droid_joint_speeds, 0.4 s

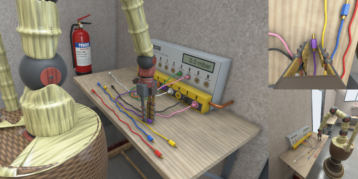R joints 9 4 47 107 -18 24 105, 438 -96 23, -2 -12 -99, -99 11 1, 27. Torso joints 252. Base. Camera -174 -527 527, 68 59 -43, 66 -75 4

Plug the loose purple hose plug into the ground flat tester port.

[0.01, 0.00, 0.00, 0.00, 0.00, 0.00, 0.00, 1.00, 0.000, 0.000, 0.000, 0.000]
